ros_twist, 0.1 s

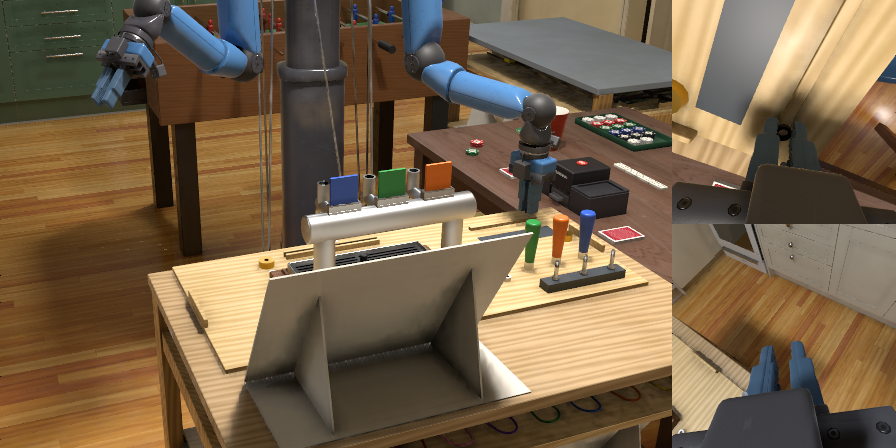R 392 -478 341, 63 -45 -64, -58 -81 0, 16. L 357 421 44, 0 0 -100, -88 -47 0, 14. Base. Camera 2126 -322 838, -90 15 -41, 17 99 1

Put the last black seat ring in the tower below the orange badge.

right_twist: {linear: {x: 0.000, y: 0.000, z: 0.000}, angular: {x: 0.00, y: 0.00, z: 0.00}}
right_gripper: {position: 0.016}
left_twist: {linear: {x: 0.080, y: -0.104, z: 0.135}, angular: {x: -0.01, y: -0.05, z: 0.53}}
left_gripper: {position: 0.000}
cmd_vel: {linear: {x: 0.000, y: 0.000}, angular: {z: 0.00}}
